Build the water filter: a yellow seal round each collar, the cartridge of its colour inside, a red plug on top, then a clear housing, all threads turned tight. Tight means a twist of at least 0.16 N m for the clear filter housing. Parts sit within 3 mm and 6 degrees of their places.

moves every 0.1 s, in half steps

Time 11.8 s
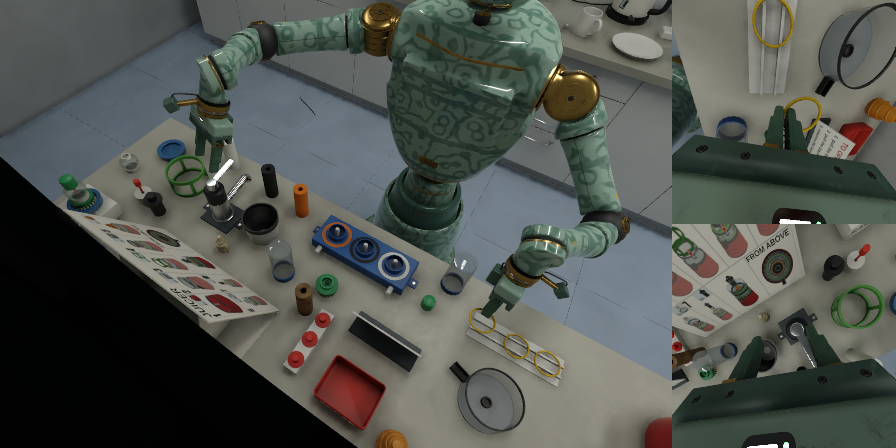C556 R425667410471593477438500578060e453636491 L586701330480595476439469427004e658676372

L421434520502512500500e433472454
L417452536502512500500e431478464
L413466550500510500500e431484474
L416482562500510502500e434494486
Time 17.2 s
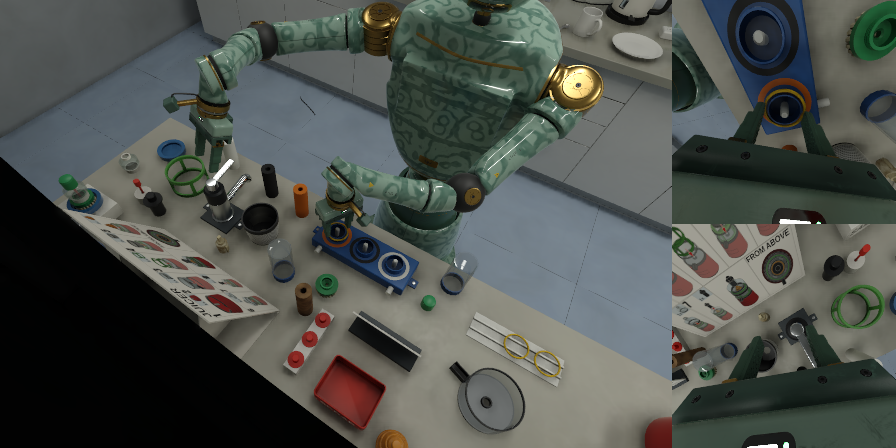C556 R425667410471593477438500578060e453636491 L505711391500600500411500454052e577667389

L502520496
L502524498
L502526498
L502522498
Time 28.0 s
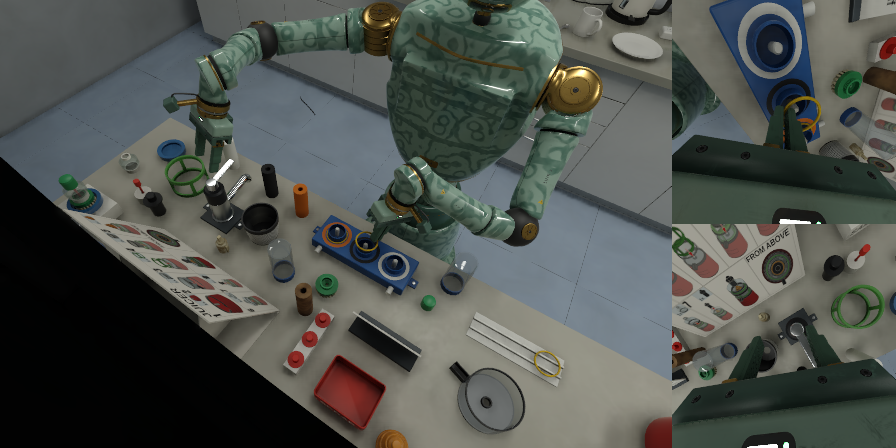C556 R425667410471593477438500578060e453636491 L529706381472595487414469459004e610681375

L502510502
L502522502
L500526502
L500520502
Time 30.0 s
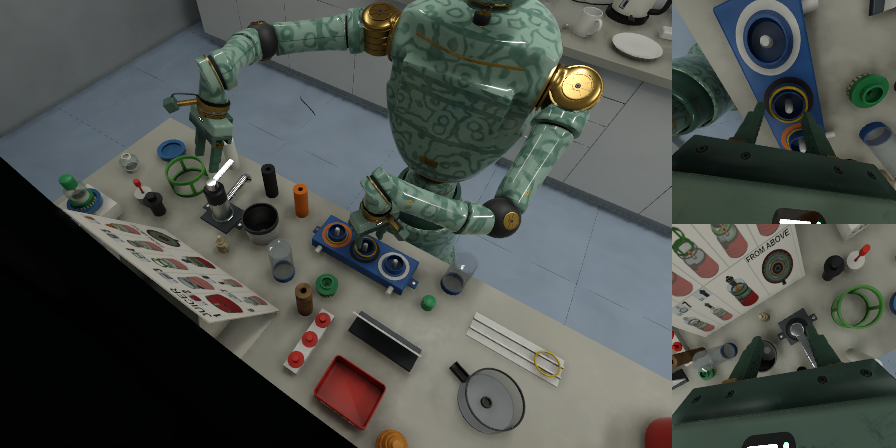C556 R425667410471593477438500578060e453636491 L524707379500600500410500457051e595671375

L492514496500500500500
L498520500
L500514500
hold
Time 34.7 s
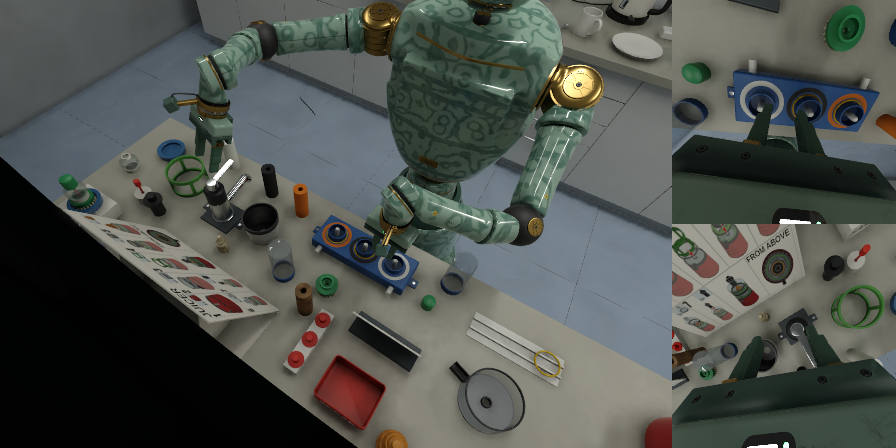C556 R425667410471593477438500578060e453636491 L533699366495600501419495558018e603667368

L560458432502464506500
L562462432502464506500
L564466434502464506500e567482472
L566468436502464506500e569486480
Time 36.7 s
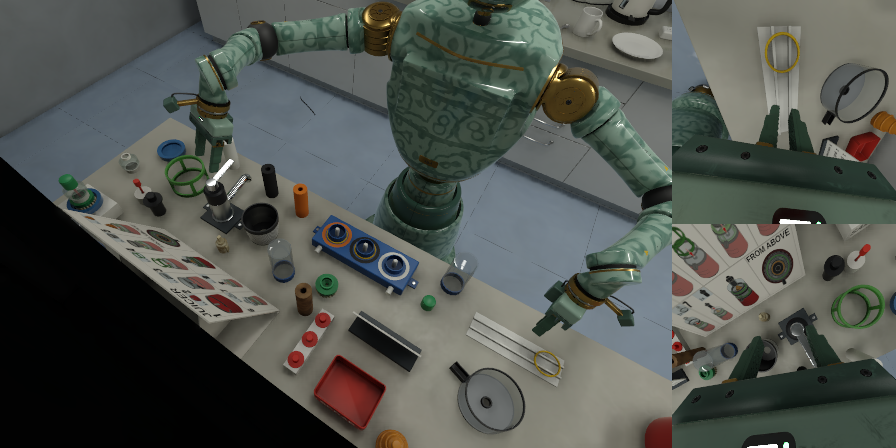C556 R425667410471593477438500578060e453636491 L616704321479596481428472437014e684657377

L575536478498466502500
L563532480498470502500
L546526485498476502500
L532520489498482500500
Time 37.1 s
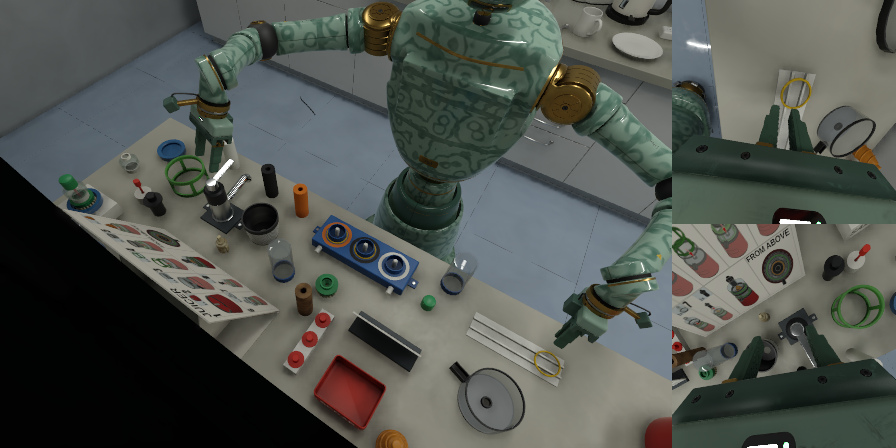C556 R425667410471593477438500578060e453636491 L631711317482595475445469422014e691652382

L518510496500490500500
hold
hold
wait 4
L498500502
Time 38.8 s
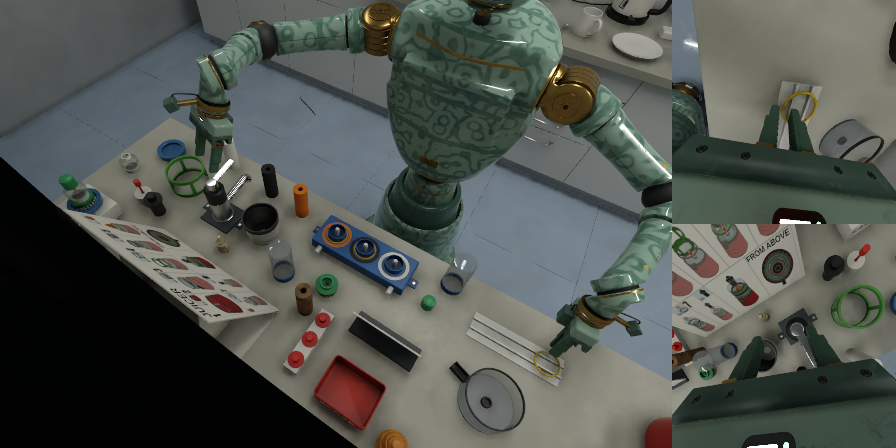C556 R425667410471593477438500578060e453636491 L631720314483595474447469421014e687659383

L498520494
L498514496
L500508498
hold
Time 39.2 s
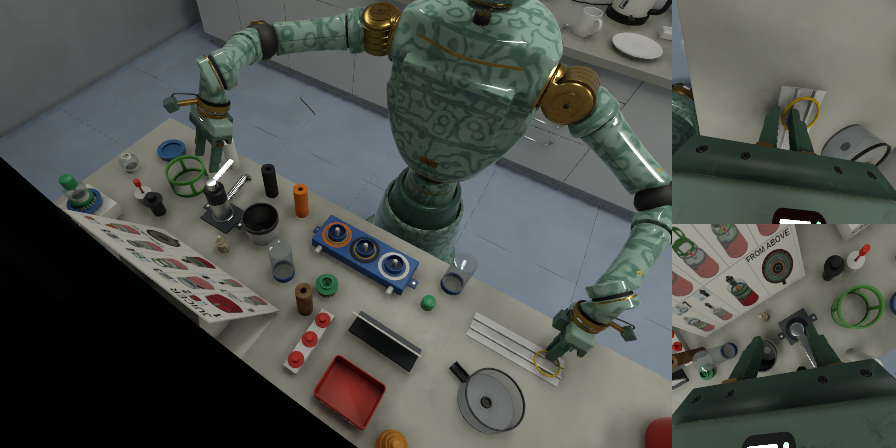C556 R425667410471593477438500578060e453636491 L630724313483595474447469421014e686662383

hold
L500500502500498500485
hold
hold
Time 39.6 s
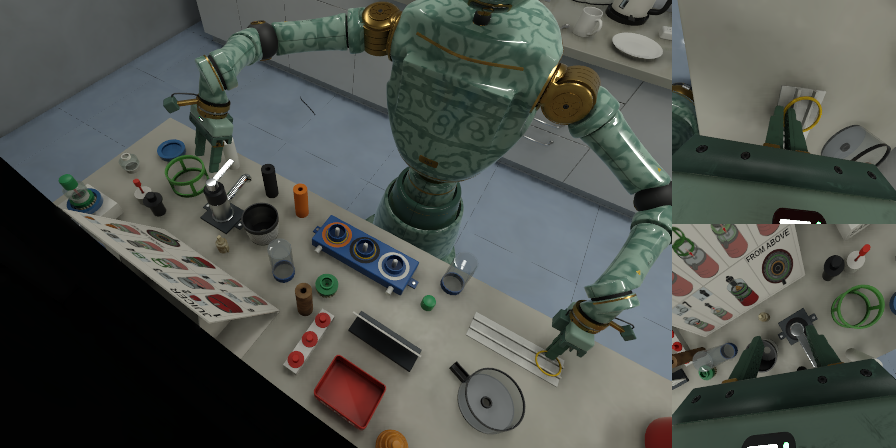C556 R425667410471593477438500578060e453636491 L630724313483595474448469421004e686662383

hold
hold
hold
L492478504500502500500
L480456509500504500500e502488494
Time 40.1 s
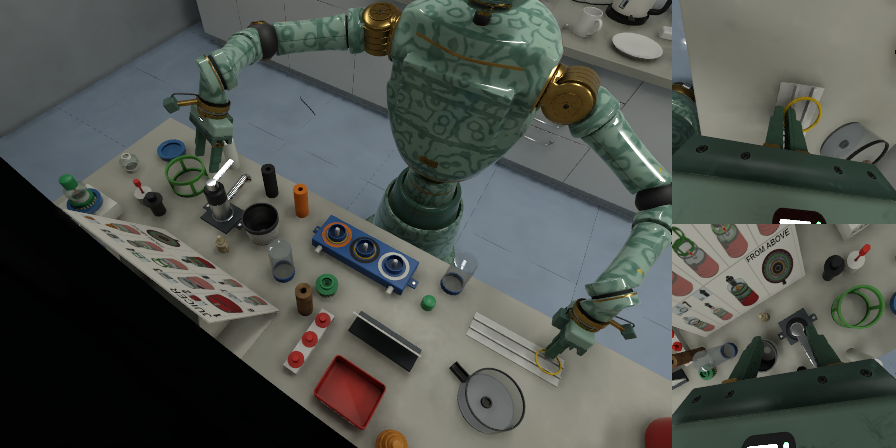C556 R425667410471593477438500578060e453636491 L629721314483595474447469421004e686661382

L459442519500506500500e496490488
L437440528500508500500e486496482
L425440534500508500500e477502477
L421440536500510500500e469506473
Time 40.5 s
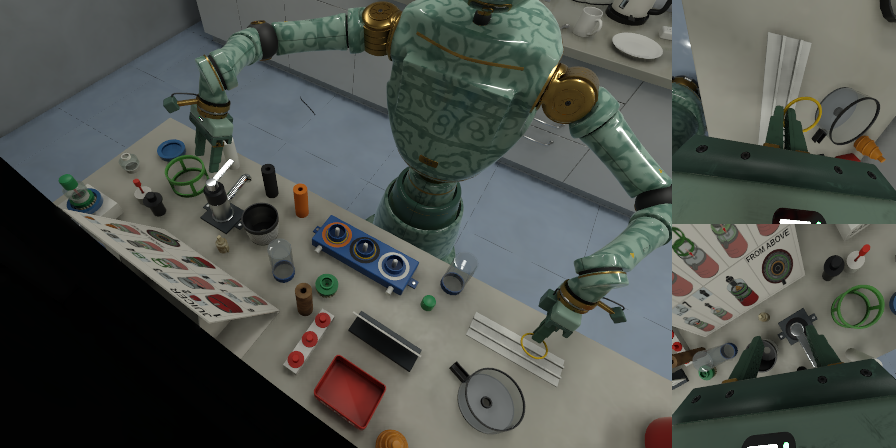C556 R425667410471593477438500578060e453636491 L615708320482595474443468424004e683660379

L421444538502510502500e463510471
L419444540502510502500
L417448544500510500500
L417448546500510500500
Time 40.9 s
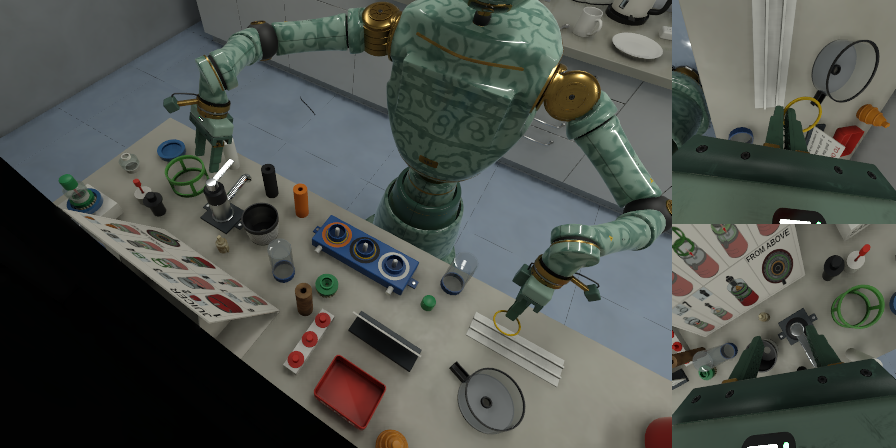C556 R425667410471593477438500578060e453636491 L597697328480595475437468429004e674662372

L419454548502510500500
L419458552502508502500e433506466
L418466556500508502500e429506470
L418474560500510500500e427502472
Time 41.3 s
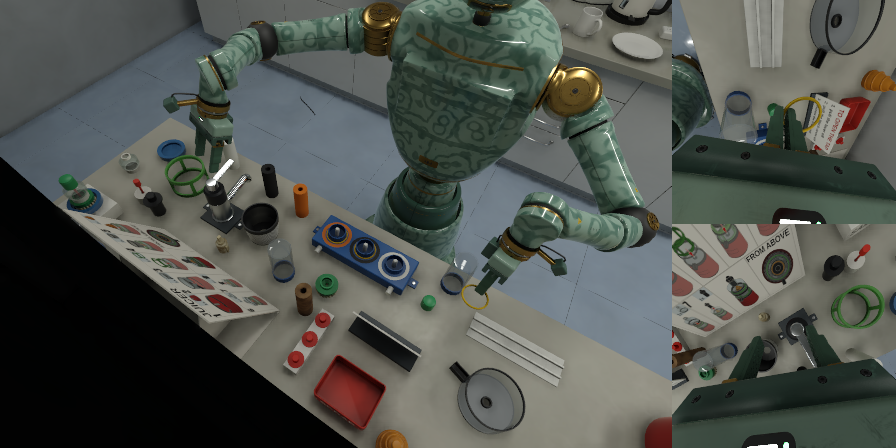C556 R425667410471593477438500578060e453636491 L580688339478595476433468433004e660663364

L418484566502512500500e423504476
L420496570502510500500e423508482
L424510572502510500500e426514490
L428522572502510500500e428522500
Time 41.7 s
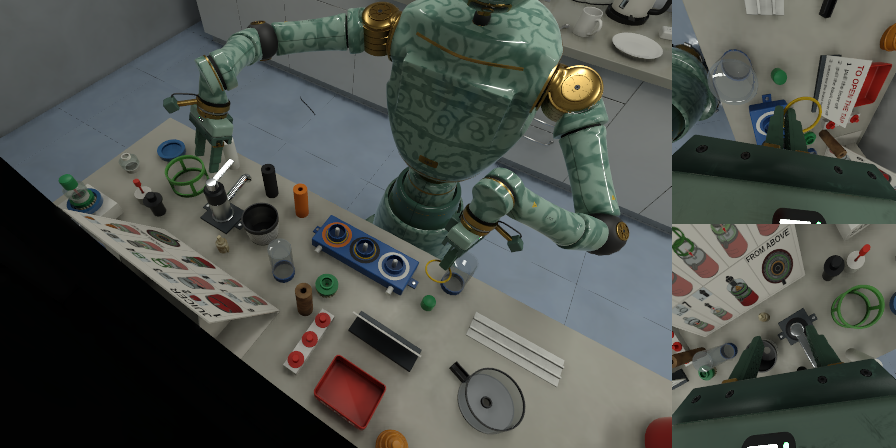C556 R425667410471593477438500578060e453636491 L562689354477595479428469438004e644664360

L432534572502510500500e432532512
L436544568500510502500
L448554557500510502500
L461558545500508500500
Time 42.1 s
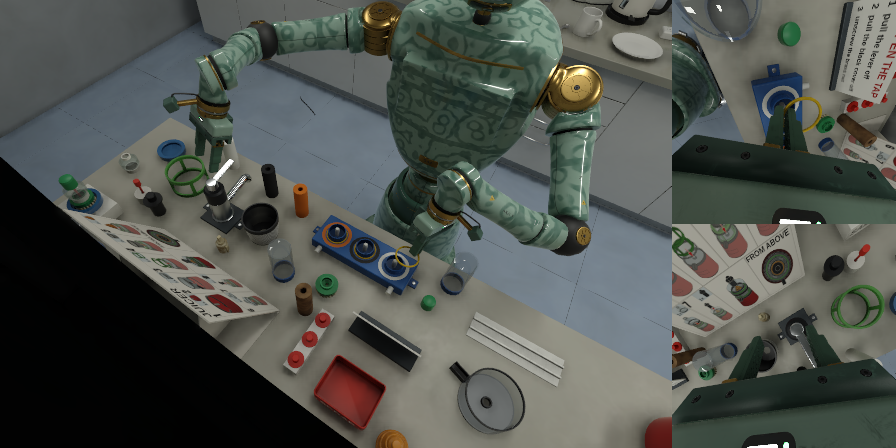C556 R425667410471593477438500578060e453636491 L551697366476595480424469443004e631672364

L475552531502506500500
L484544518500506500500
L492524508
hold
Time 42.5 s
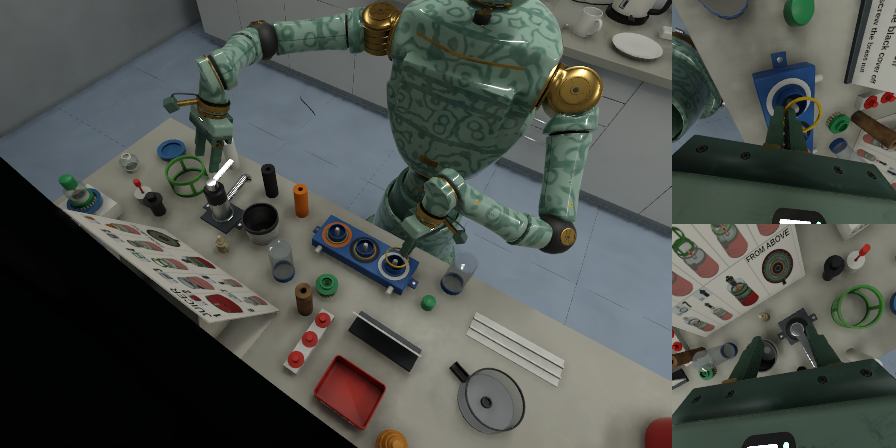C556 R425667410471593477438500578060e453636491 L546706370475595482422469446004e628678369

L502500502
hold
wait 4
L502498498
hold
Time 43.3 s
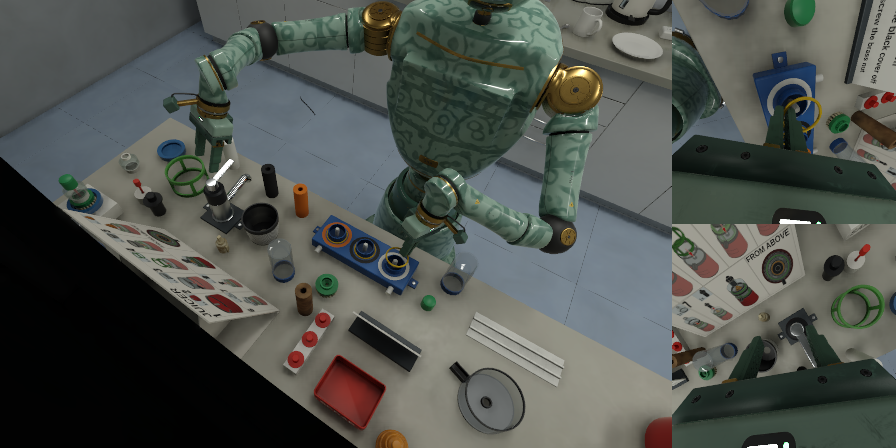C556 R425667410471593477438500578060e453636491 L547706370475595482422469446004e628678369

hold
hold
L500508500
L500518500
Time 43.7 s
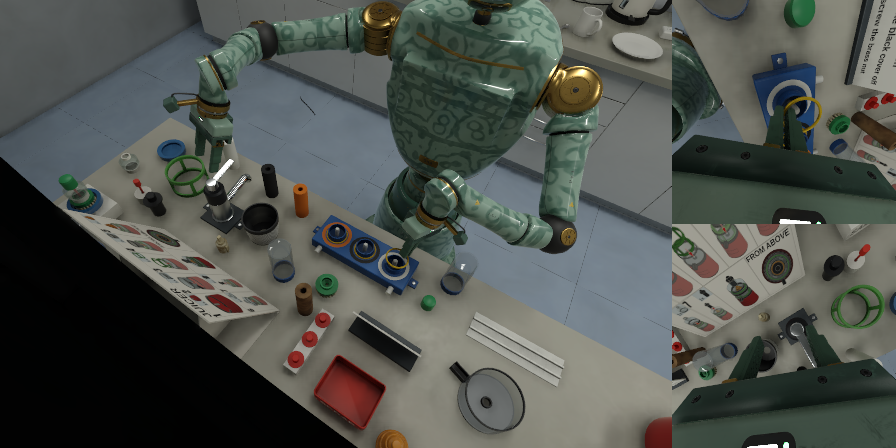C556 R425667410471593477438500578060e453636491 L547708370475595482422469446004e628678369

L502520502
L500518502
L500514500
L500510500
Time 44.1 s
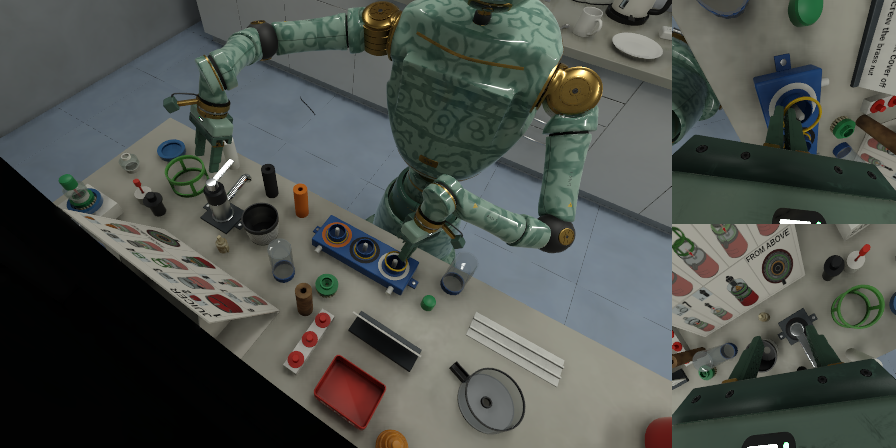C556 R425667410471593477438500578060e453636491 L547711370475595482422469446004e629680371

hold
L502500500500500500510
L502500500500500500508
Le500508504
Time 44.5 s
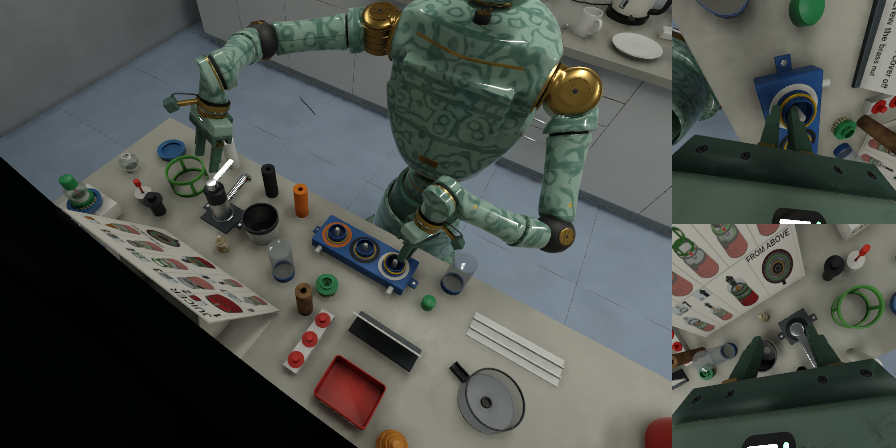C556 R425667410471593477438500578060e453636491 L547712370475595482422469446012e630681371

hold
L500494502502500500500
L500476502510500490500
L498460502515500478500
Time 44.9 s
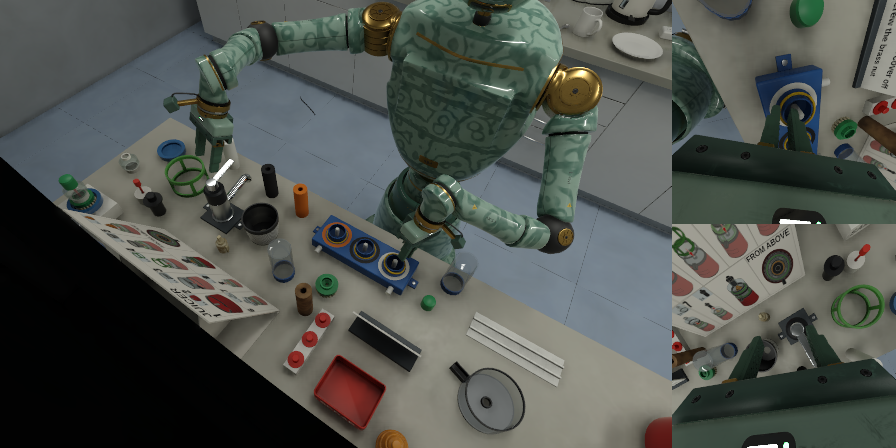C556 R425667410471593477438500578060e453636491 L547709370480597486420476445012e628680370

L494468500519500473500
L490488496519500473524
L484500490517500478500
L480504487512500484534
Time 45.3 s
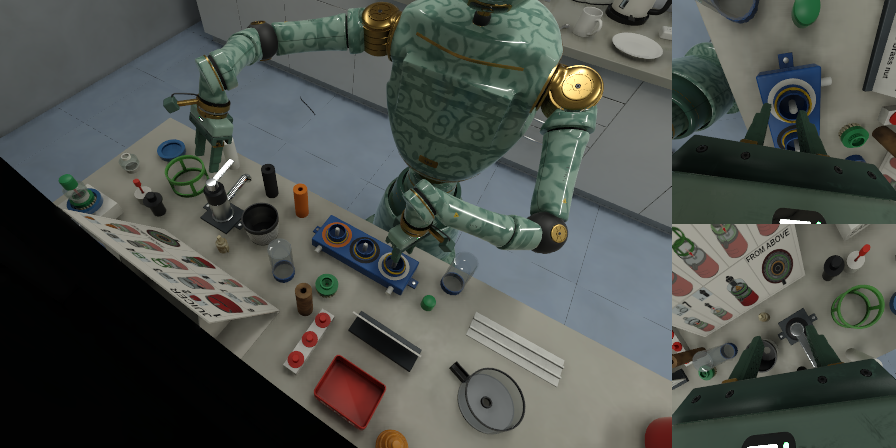C556 R425667410471593477438500578060e453636491 L544707368498600498418497443049e617670364

L482504486506502492500e470496507
L486506490
L494514496
L498518500
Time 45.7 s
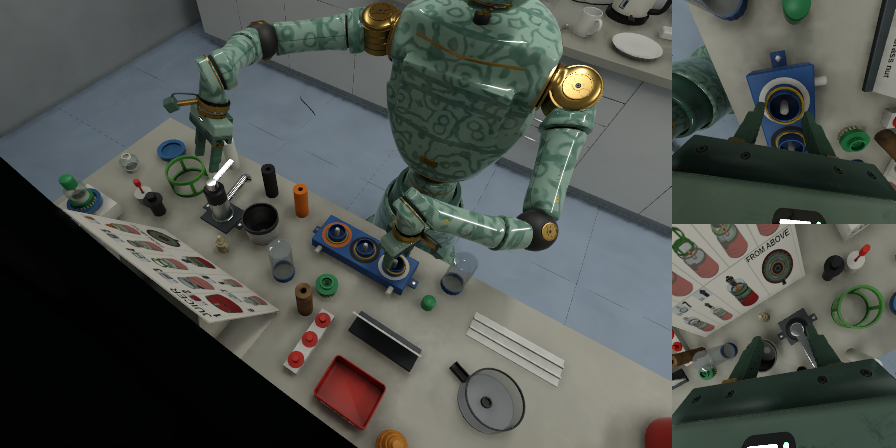C556 R425667410471593477438500578060e453636491 L542709367501600500418501443052e612670366

L500514500
hold
hold
hold
hold
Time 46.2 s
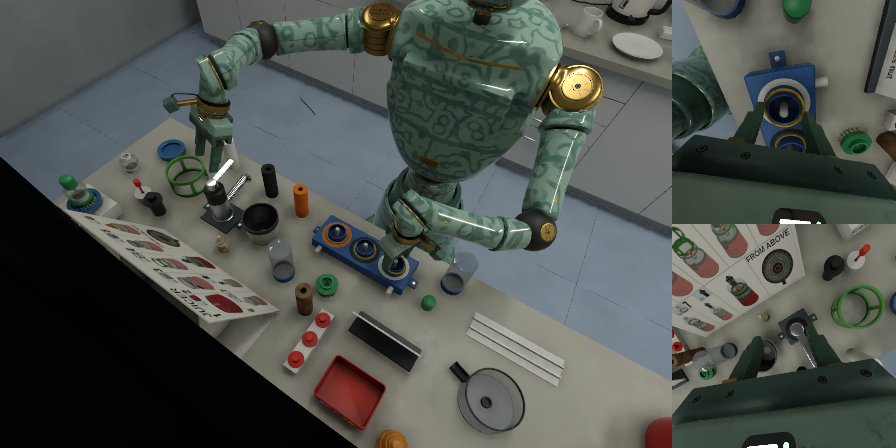C556 R425667410471593477438500578060e453636491 L542710367500600500418500443052e612671367

L502498500498540502500
L502498500498582502500
L500498500498598502500e494518514
L500498500498600502500
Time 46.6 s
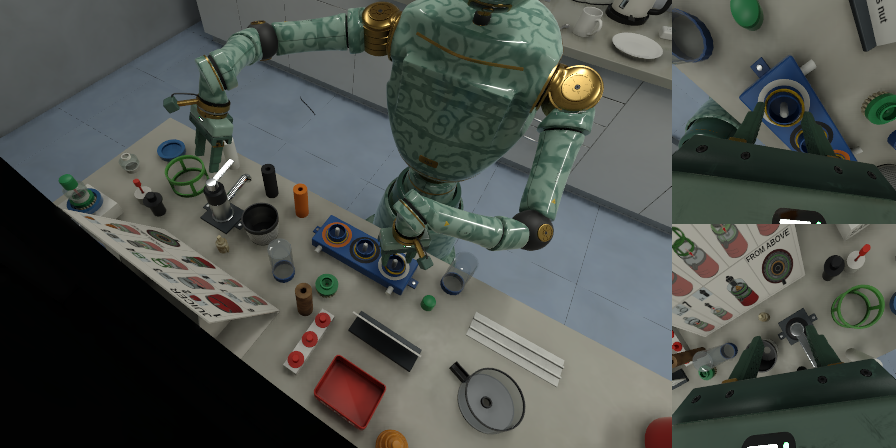C556 R425667410471593477438500578060e453636491 L541710367500600500400500497052e612673368

L500498502498600502500e498506504
L502500502498600502500
L502500500498600502500
L500500500498594502500e500496498
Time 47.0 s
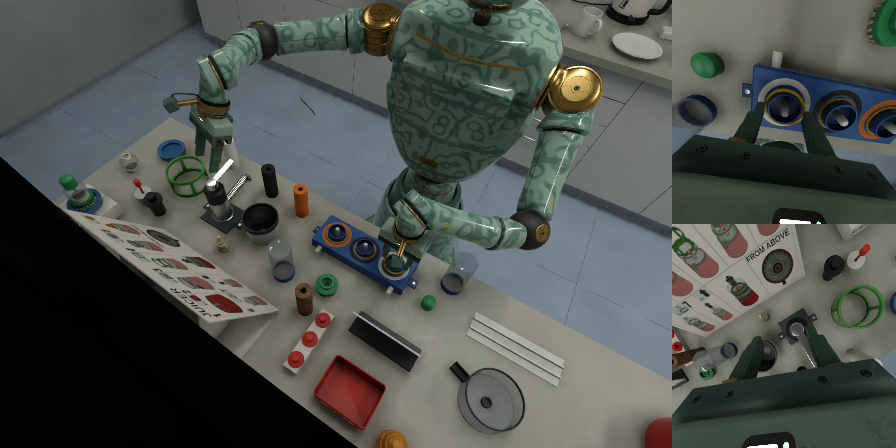C556 R425667410471593477438500578060e453636491 L542710367500600500419500558052e612675370

L500498500498560500500
L502498500498522500500
hold
hold
hold
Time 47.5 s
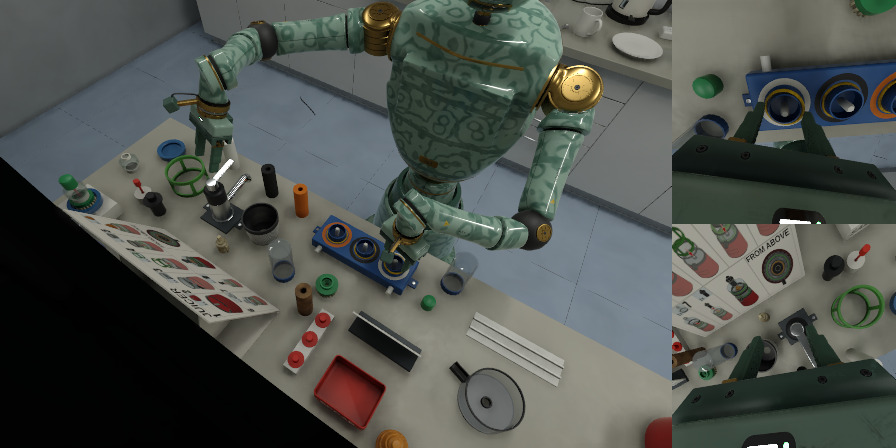C556 R425667410471593477438500578060e453636491 L542710367500600499437500578052e612674369

L502502500
L504504498
L502506498
L502510500
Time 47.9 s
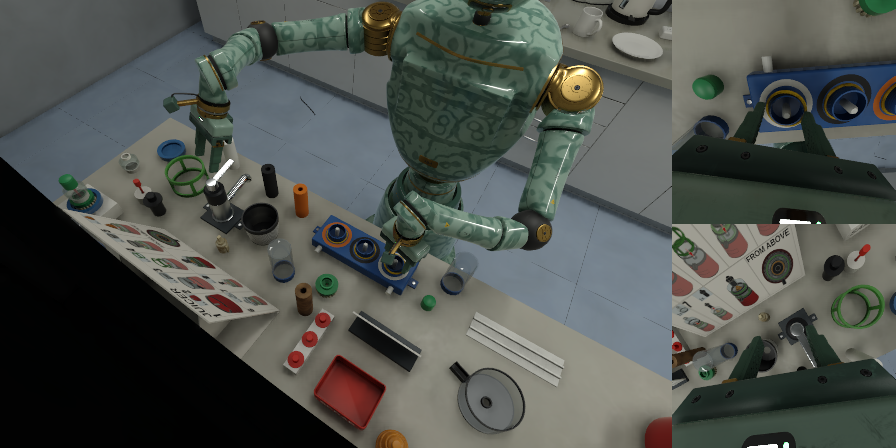C556 R425667410471593477438500578060e453636491 L542711366500600499437500577052e612675369

L500512502
L500510500
L500510500
hold
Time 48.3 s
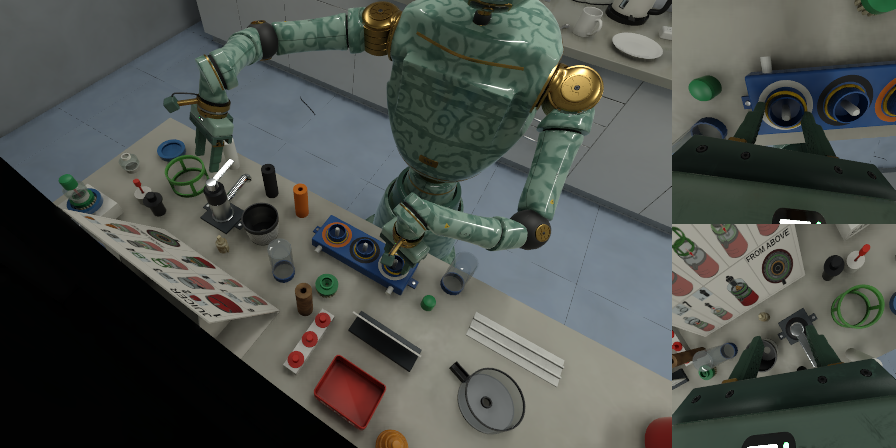C556 R425667410471593477438500578060e453636491 L542712366499600500437500578052e613676370

L502508500
L502506500
L502496500
L502486502
L502486502
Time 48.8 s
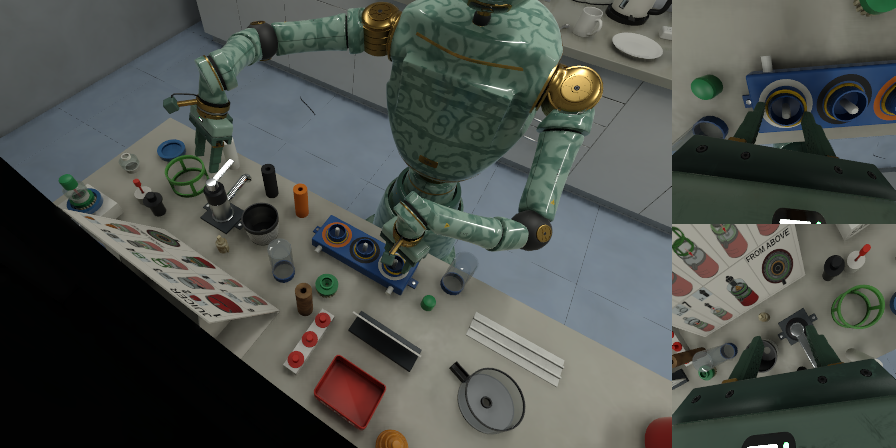C556 R425667410471593477438500578060e453636491 L542711366500600500437500577052e613675369

hold
L500498500
hold
hold
hold
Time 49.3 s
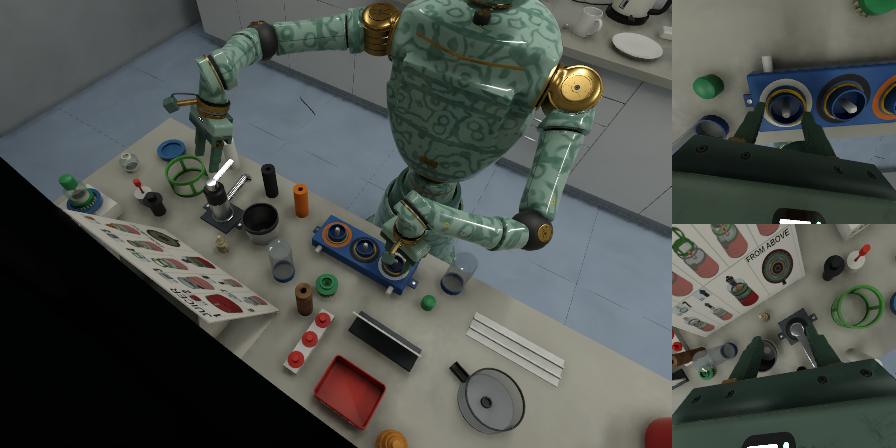C556 R425667410471593477438500578060e453636491 L542710366500600499437500577052e612674369

L500504502
L496512502
L496518502
L498520502
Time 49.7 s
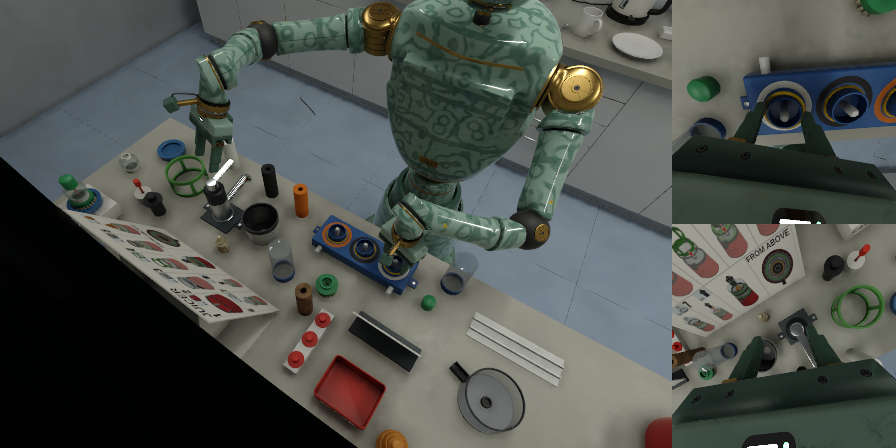C556 R425667410471593477438500578060e453636491 L541713367500600500437500578051e612676370

L500522502
L500520500
L502518500
L502516500
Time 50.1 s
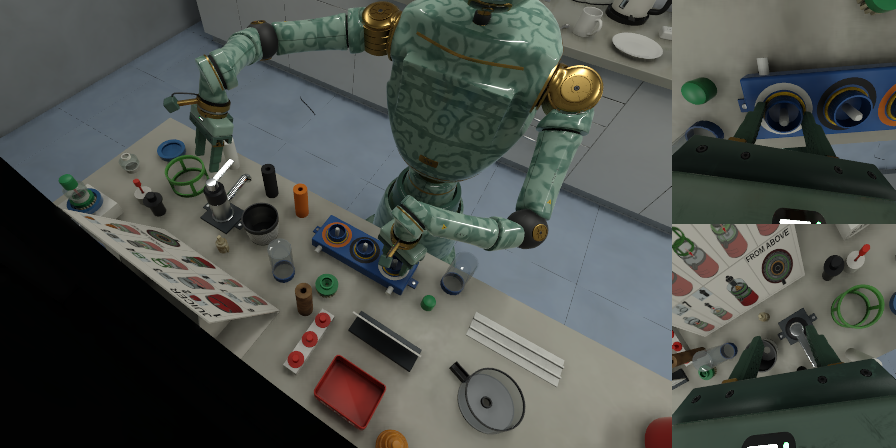C556 R425667410471593477438500578060e453636491 L541715367500600499437500578052e612677371

L502518500
L502520500
L502520500
L502522500
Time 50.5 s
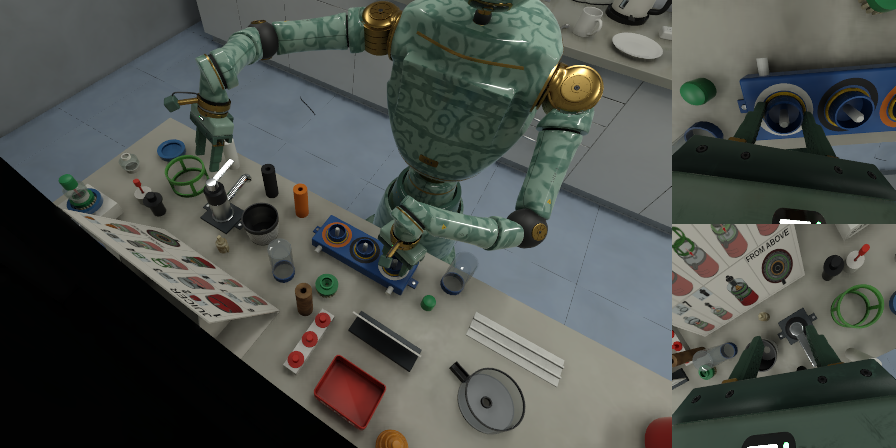C556 R425667410471593476438500578060e453636491 L541715367500600499437501578052e612677372

L502524500
hold
hold
hold
L500486500
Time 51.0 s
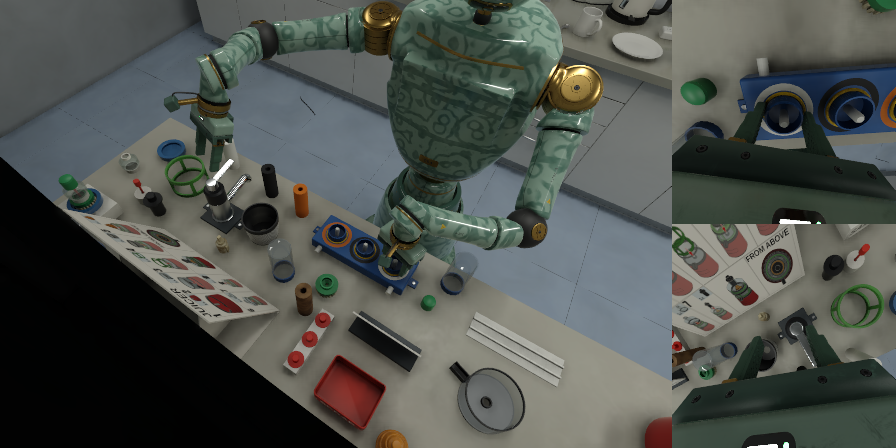C556 R425667410471593476438500578060e453636491 L541716367500600498437501578052e612677371

L502470500
L502450494500498506500
L504442484494496508500
L503434454488494514500
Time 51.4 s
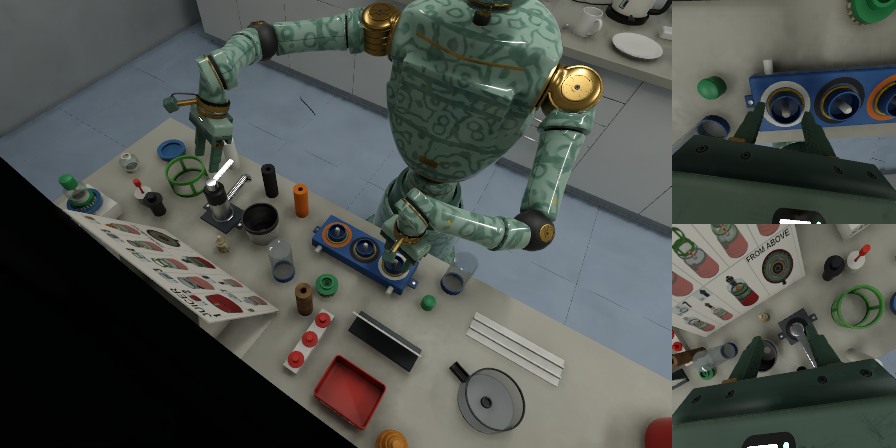C556 R425667410471593476438500578060e453636491 L541707365497600497436500577052e613672367

L502434428484490518492
L508438414481488521500e526492487
L512444412481490521484e526498493
L514456418482490518500e524502497
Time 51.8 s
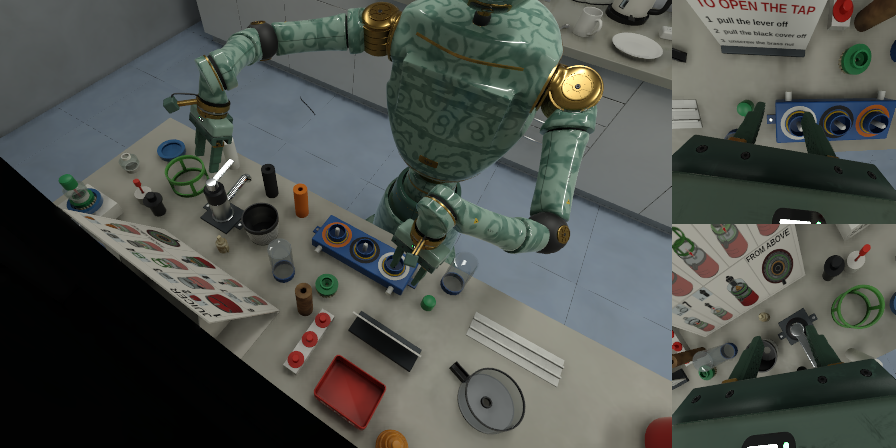C556 R425667410471593477438500578060e453636491 L542695350485598486431500572052e618669364

L514464424482490516500
L512476438486492512500
L509484452488496508500
L505490474492498504500
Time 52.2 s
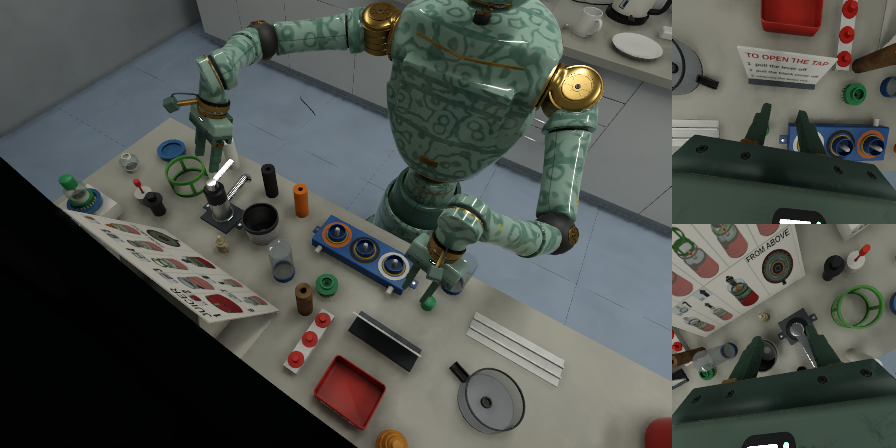C556 R425667410471593477438500578060e453636491 L545688334476593474427500568036e622669363

hold
hold
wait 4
L500500502
hold
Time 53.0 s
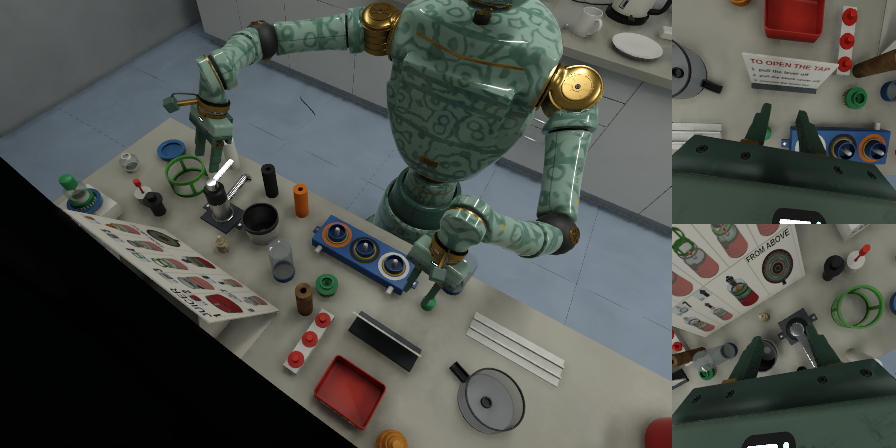C556 R425667410471593477438500578060e453636491 L545687333475593472426501568036e622669363

hold
hold
B501502497
B504510486
B508520471
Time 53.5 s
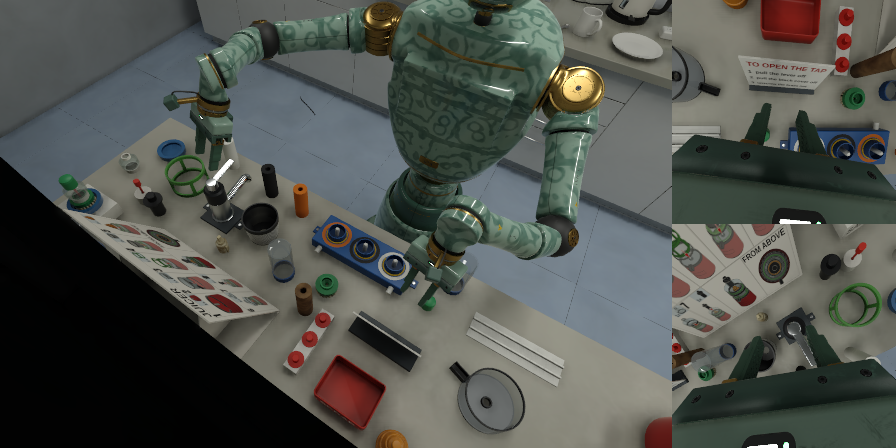C556 R424667413470593477440500580060e454636492 L542687333475593473428501570036e621669361

B512530457
B516539445
B520545435
B522549429
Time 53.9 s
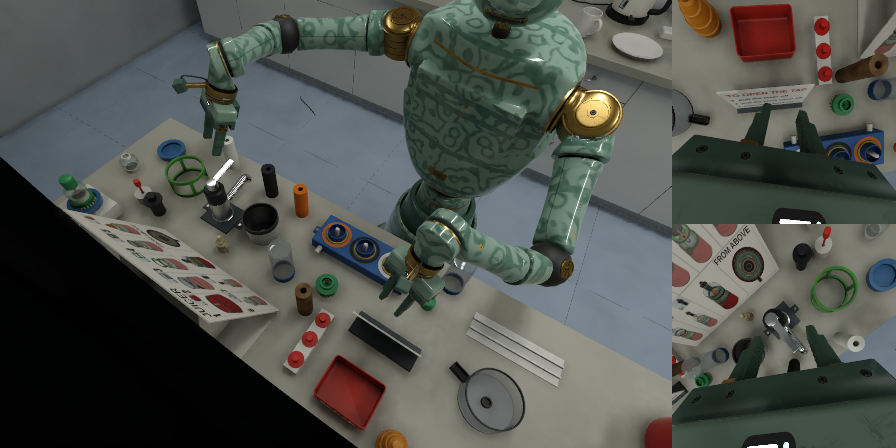C556 R426667426466593483454500589060e467636499 L529687327470593478441501581036e612669344

B523550427
B523550428
B521546433
B518541439
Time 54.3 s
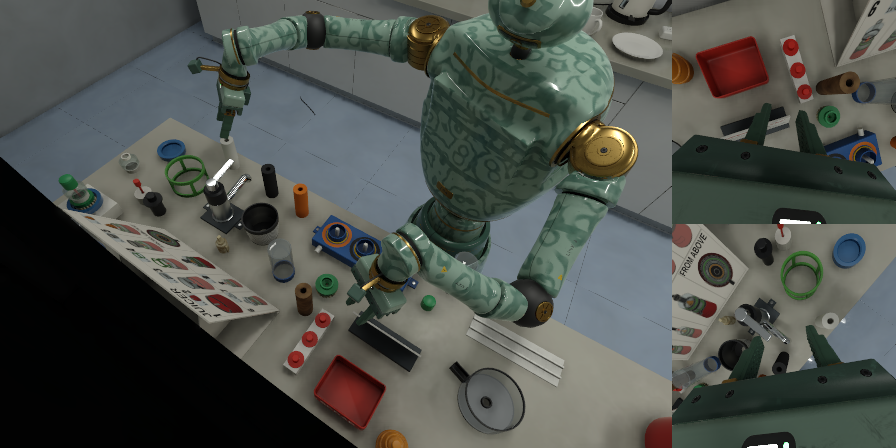C556 R430667442464593490474500597060e486636505 L510688324466593485459500591036e595669323

B514534450
B510525464
B506515479
hold
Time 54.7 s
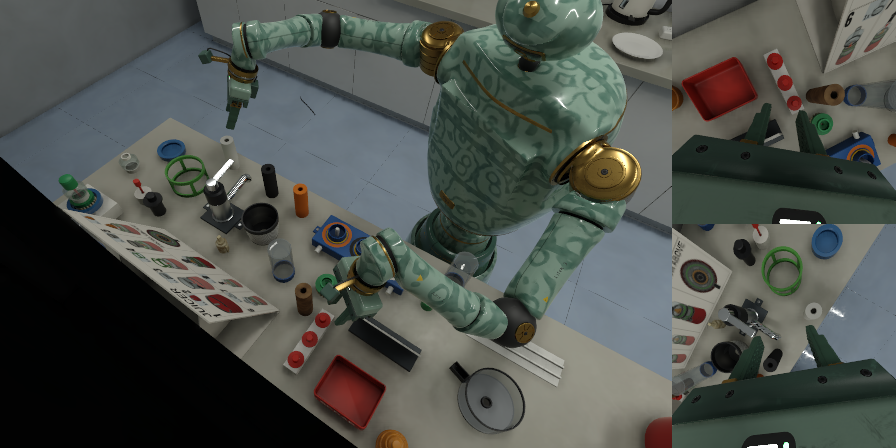C556 R433667449463593494483500599060e497636507 L502688324465593488468500595036e584669313

hold
hold
hold
hold
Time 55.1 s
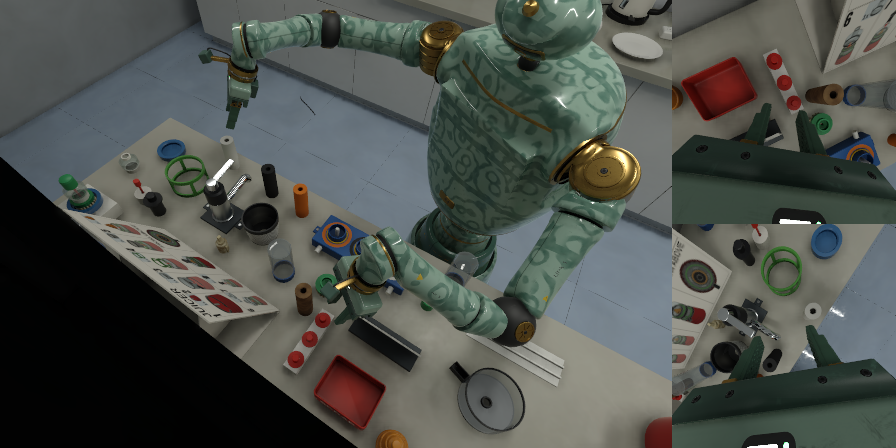C556 R433667449463593494483500599060e497636507 L502687324465593488468501595036e584669313

R496520512500502500500
R489544526500506498500
R483562538500508498500
R479572543500508500500
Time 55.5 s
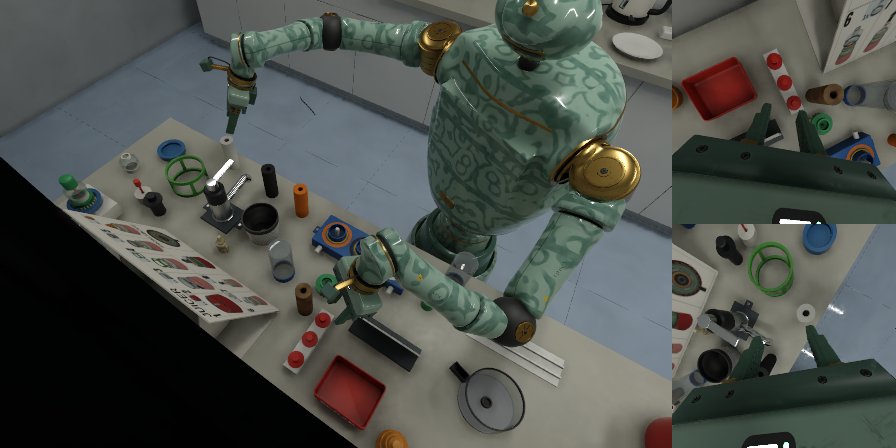C556 R431677455464593495487500599060e498639509 L502688324465593488468501595036e584669313

R479572541500508500500
R481566535500508500500
R483554526500508502500
R486540516
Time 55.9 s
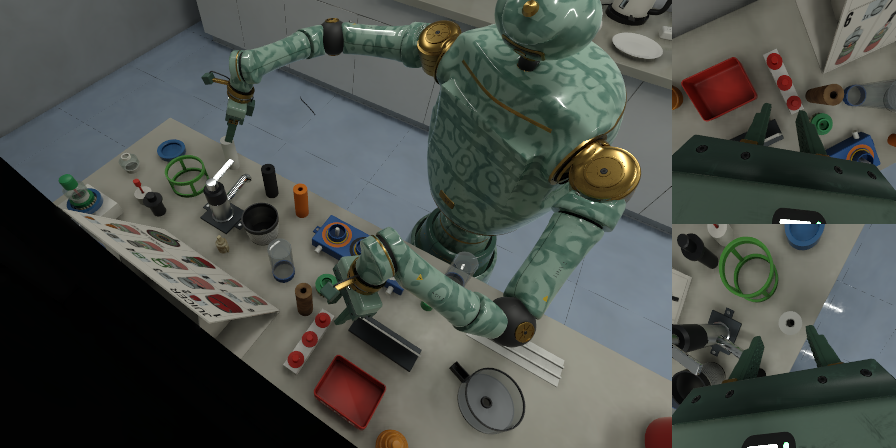C556 R427691462464593497493500600060e500643511 L502687324465593488468501595036e584669313

R494520508
hold
hold
R502498500500502500500
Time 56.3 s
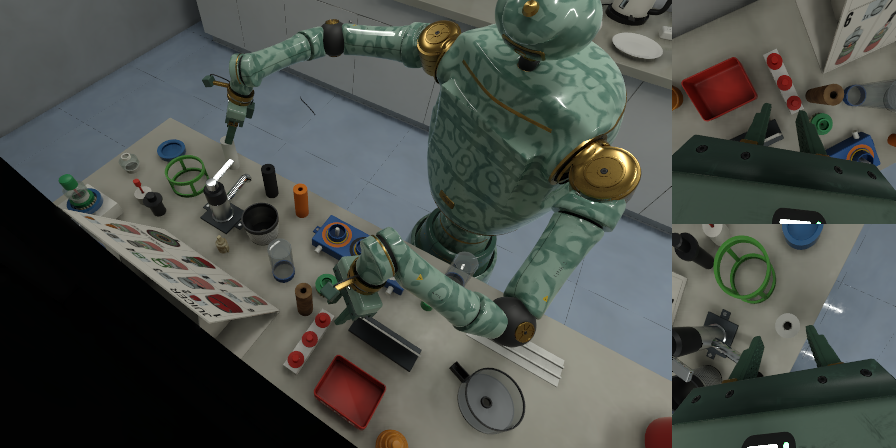C556 R426693462463593497493500600060e500644511 L502687324465593488468501595036e584669313

hold
R500498500500500500500
hold
hold
R502500500
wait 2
R502498500
hold
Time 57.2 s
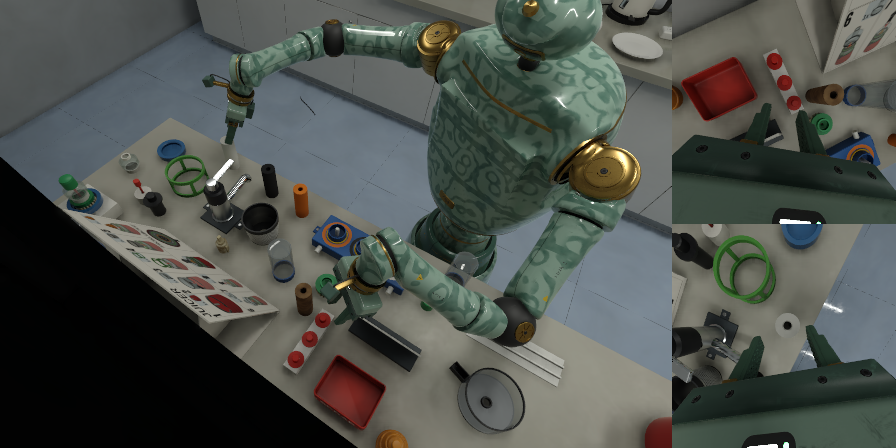C556 R426693462463593497493500600060e500644511 L502687324465593488468501595036e584669313

hold
hold
R496518504
R490536506
R486546506
